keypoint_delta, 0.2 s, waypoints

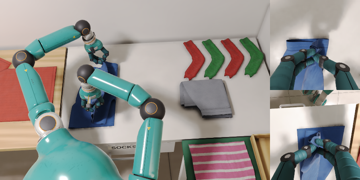R -210 1248 835, 0 100 0, -100 0 -4, 0, tips 0 -5 142, 12 7 145, -12 8 146. L -194 1287 1149, 28 96 2, 96 -28 3, 0, tips 0 4 142, 12 -7 144, -12 -8 145. Base. Camera 1377, -2 80 60, 100 2 0

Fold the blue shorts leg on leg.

R522484500504500500495500500t500516491i500485493m500485492 L518489500493503500492502500t500486492i500512494m500513494 B500500500
